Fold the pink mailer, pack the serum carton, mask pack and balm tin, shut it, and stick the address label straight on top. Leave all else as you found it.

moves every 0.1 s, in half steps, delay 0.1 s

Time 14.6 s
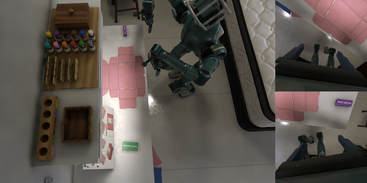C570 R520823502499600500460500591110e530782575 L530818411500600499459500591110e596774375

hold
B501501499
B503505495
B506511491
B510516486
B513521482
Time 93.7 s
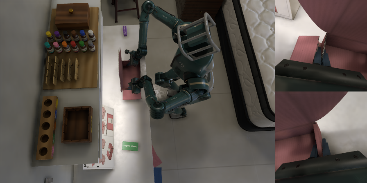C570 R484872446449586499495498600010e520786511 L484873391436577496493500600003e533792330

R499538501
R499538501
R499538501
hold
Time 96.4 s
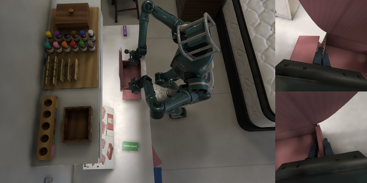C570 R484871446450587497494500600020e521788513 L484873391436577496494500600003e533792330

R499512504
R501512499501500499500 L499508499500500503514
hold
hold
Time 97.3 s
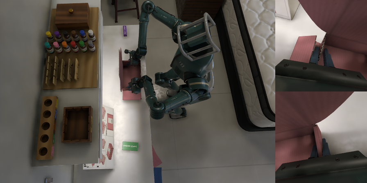C570 R483872447450586498495499600009e520788512 L484873391435576497495499600017e533792329

L541452499
L550430502
L550428502e529450489
L552428502e531448493
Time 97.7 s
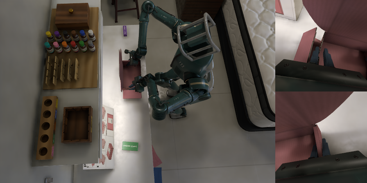C570 R483872447450586498495499600009e520788512 L492864391435576497494499600017e536787327

L551432500500500500503e535454488
L536440490505502494500e548470465
L520452478514504488508e564492439
L500468462527506479500e582526410
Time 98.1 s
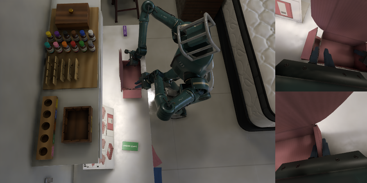C570 R483872447450586498495499600009e520788512 L502850391436576498495498600020e544778323

L482484448536510473508e592554402
L472490442541512470500
L473496443541512470508
L473506443541512470500
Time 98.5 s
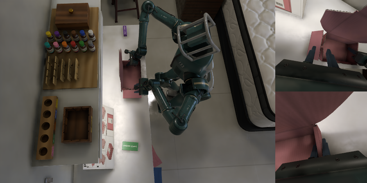C570 R483872447450586498495499600009e520788513 L501845383448584517498479598036e563787304

L473514443541512470508
L475518445541510473500
L479518449537510474500
L486512468525508485500
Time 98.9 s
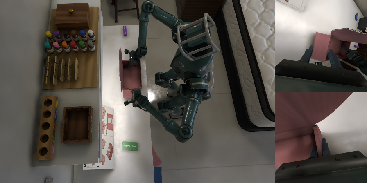C570 R483872447450586498495499600009e520788513 L495846371469583546497450587052e571799297

L492506488511504494500
L499500499
hold
hold
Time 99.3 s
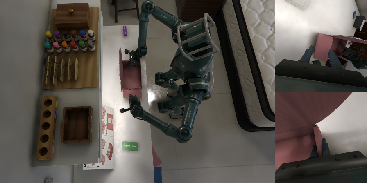C570 R483872447450586498495499600009e520788513 L493848365479577560495438579052e571802297

hold
hold
R501512501
L499504501
hold
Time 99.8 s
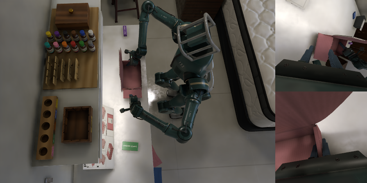C570 R483872447449586498495499600009e520788513 L493848365479578559495439579052e571802297

hold
hold
L495532514516500501500
L493562529531500501500
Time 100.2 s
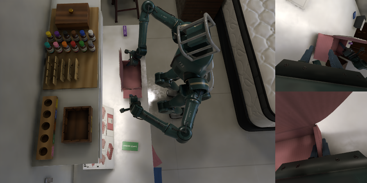C570 R483872447449586498494499600009e520788513 L493849365478577560496438578052e571802297

L492578533540500501500e490544499
L492570536537500501500e483540504
L491546546526500502500e478528507
L494520554510500501504e475512510
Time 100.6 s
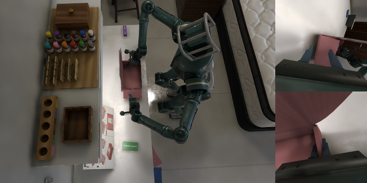C570 R483872447449586498494499600009e520788513 L491864373479559578496420560052e568810297

L497494551496500502500e476486511
L498482541484498499509
L496480540480500498500
L498486541477500498507
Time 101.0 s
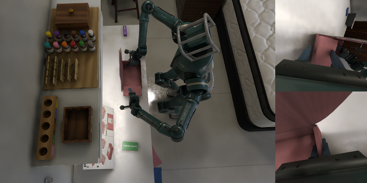C570 R483872447449586498494499600009e520789513 L490862383478562575496423563061e563809299

L496494543477500498500
L497496545477500498505
L497500551476500497500
L497504551472498499500
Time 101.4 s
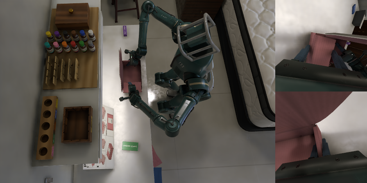C570 R483872447449586498494499600009e520789513 L490860392479574564496434575073e554799305

L496510534466496504500e456432560
L495514514462492509492e467448551
L495516506462492512500e471468544
L492518506465492514489e471484541
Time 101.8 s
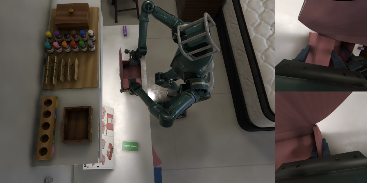C570 R483872447449586498495499600009e520788513 L489862397475586545495452588070e545786317

L492520506465494514500e468488544
L493522505467496513490e467494545
L493524502467496513490e467496548
L493524505468498514494
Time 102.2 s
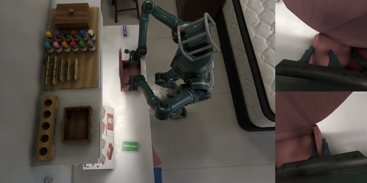C570 R483872447449586498495499600009e520788513 L488865396464592515494482598051e539782326

L494524500467500513500
L496524499467502513497
L498520490467502510500
L501516487469502507490
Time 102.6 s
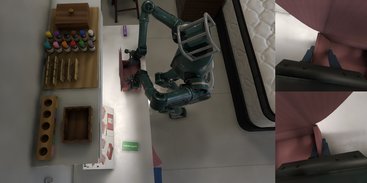C570 R483872447449586498495499600009e520788513 L487869395455589491494508600045e533779339

L501512487480500504490e487506523
L501510493496500499490
L501510496508500500490
L500512503517500499490e504524460
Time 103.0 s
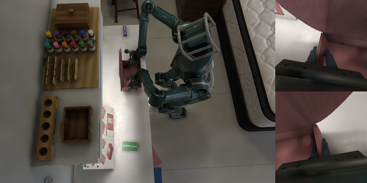C570 R483872447449586498495499600009e520788513 L487869392452586480494519598029e531779343

L501512501521498500490e508530453
L502514504523500499490
L500512503521500500491
L499508504518500501494
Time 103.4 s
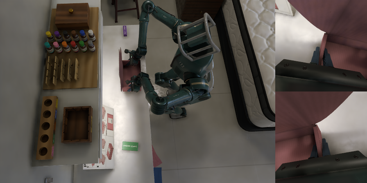C570 R483872447449586498495499600009e520788513 L488870391451587492494505600013e534783334

L500508503511498499495
L500508503504498498495
hold
hold
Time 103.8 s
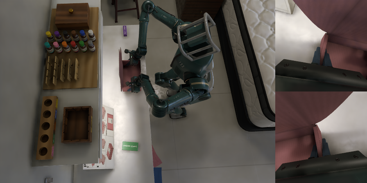C570 R483872447449586498495499600009e520788513 L488870391451587498494499600009e536784330

hold
L499516501497496500508
L497524500492494500500
L499532499490494502500
L499538499493496499508
